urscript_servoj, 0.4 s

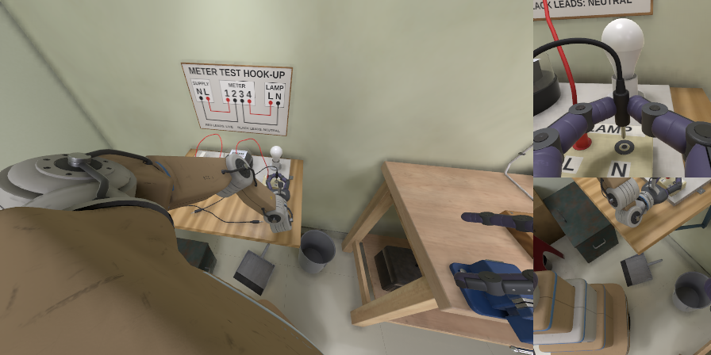R joints 120 47 -103 113 -38 36 -171, 356 -92 399, -6 73 -68, 98 -7 -16, 126, tips 0 -74 146, 0 74 147. L joints 58 17 -126 59 -17 -96 -110, 524 393 88, 74 67 -3, 67 -74 -1, 5, tips 0 11 145, 0 -11 145. Torso joints 596. Base. Camera 78 54 647, 52 47 -71, 67 -75 0
servoj([2.0875, 0.8165, -1.8032, 1.9796, -0.6680, 0.6308, -2.9871]) # right
rq_move(0) # right
set_thumb([0.000, -0.074, 0.146]) # right
set_index([0.000, 0.074, 0.147]) # right
servoj([1.0119, 0.2886, -2.2036, 1.0250, -0.2891, -1.6695, -1.9260]) # left
rq_move(244) # left
set_thumb([0.000, 0.011, 0.145]) # left
set_index([0.000, -0.011, 0.145]) # left
set_torso([0.596])
set_base([0.000, 0.000, 0.0000])

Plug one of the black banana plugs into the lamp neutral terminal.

servoj([0.9732, 0.2481, -2.2217, 0.9292, -0.2724, -1.6243, -1.9156]) # left
rq_move(255) # left
set_thumb([0.000, -0.014, 0.132]) # left
set_index([0.000, 0.022, 0.125]) # left
set_base([0.000, 0.000, 0.0001])
